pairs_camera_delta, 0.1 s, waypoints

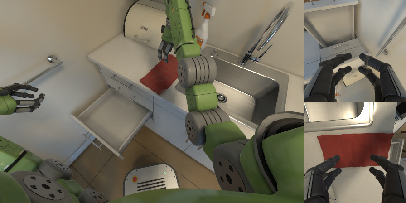R 88 -253 670, 0 54 84, -61 66 -43, 74, tips 19 -45 147, 18 45 147, -18 45 147, -18 -45 147. L -478 -22 506, 15 -21 97, -74 -68 -4, 18, tips 18 17 147, 18 -17 146, -18 -17 146, -18 17 146. Camera 1468, 0 -54 -84

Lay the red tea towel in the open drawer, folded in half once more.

R: position x=+0 y=+15 z=+23 rotation rx=+0.3 ry=+0.1 rz=-0.4 grip=-1 thumb thumb_x=+0 thumb_y=+0 thumb_z=+0 index index_x=+0 index_y=+0 index_z=+0 middle middle_x=+0 middle_y=+0 middle_z=+0 ring ring_x=+0 ring_y=+0 ring_z=+0 | L: position x=+0 y=+0 z=+0 rotation rx=-0.1 ry=-0.1 rz=+0.1 grip=+1 thumb thumb_x=+0 thumb_y=+0 thumb_z=+0 index index_x=+0 index_y=+0 index_z=+0 middle middle_x=+0 middle_y=-1 middle_z=+0 ring ring_x=+0 ring_y=-1 ring_z=+0
